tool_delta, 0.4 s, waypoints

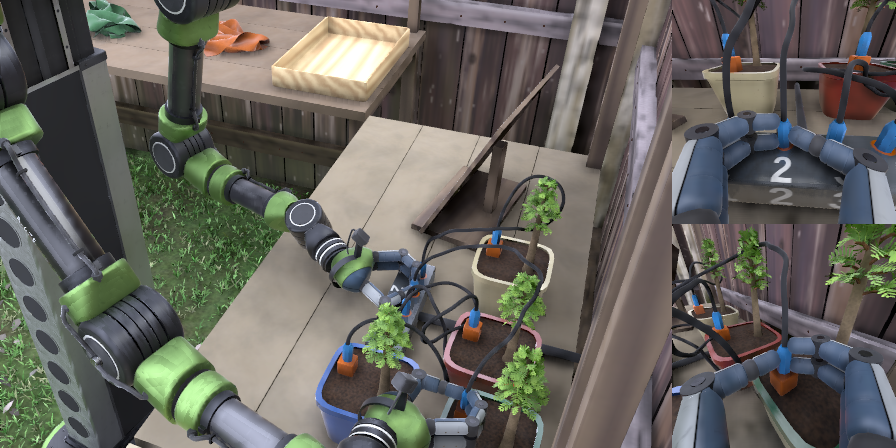R 177 702 563, 89 9 46, 46 -12 -88, 7, tips 0 -12 127, 12 12 130, -12 12 131. L 143 780 855, 95 11 -30, -31 10 -95, 7, tips 0 13 128, 12 -12 130, -12 -11 130. Base. Camera 831, 0 60 80, 100 0 0

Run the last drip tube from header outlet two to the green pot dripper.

R498500501500499501493t500513491i500487493m500486492 L497500500500499501493t500486490i500513493m500513492 B500500500
